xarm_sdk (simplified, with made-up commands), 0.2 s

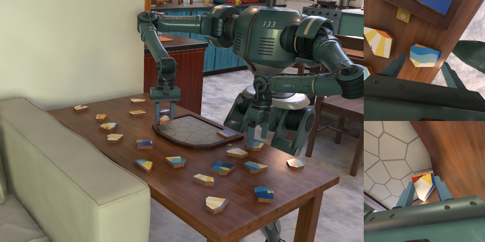R 406 -185 51, 0 0 -100, 88 -47 0, 46. L 264 157 35, 0 -1 -100, -100 -6 0, 84. Base. Camera 1445 884 605, -68 -64 -35, -70 72 5
right.set_servo_cartesian([406.1, -184.8, 51.0, 179.9, 0.0, 61.9])
right.set_gripper_position(359)
left.set_servo_cartesian([264.4, 157.3, 34.9, 179.9, -0.6, -86.8])
left.set_gripper_position(653)
base.move(0.0, 0.0, 0.0)

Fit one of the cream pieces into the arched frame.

right.set_servo_cartesian([406.2, -184.8, 50.9, 179.9, 0.0, 61.9])
right.set_gripper_position(314)
left.set_servo_cartesian([264.4, 156.3, 34.9, 179.9, -0.6, -86.9])
base.move(-0.3, 0.0, 0.0)
